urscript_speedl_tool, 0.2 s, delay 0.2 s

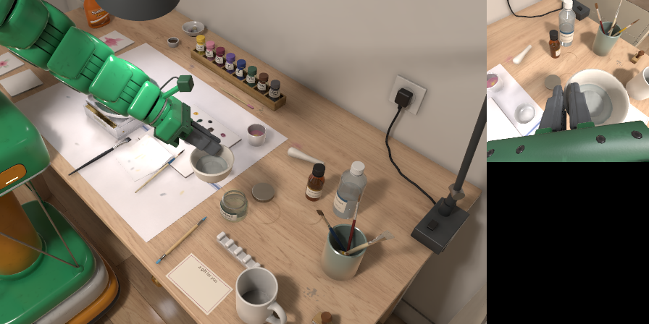R -49 643 634, 77 64 -5, 10 -20 -97, 12. Camera 1600, 2 74 68, 100 -2 0

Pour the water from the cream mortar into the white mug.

speedl(in_tool([-0.003, 0.161, 0.144, -0.07, -0.03, 0.11]), a=5)
rq_move(254)
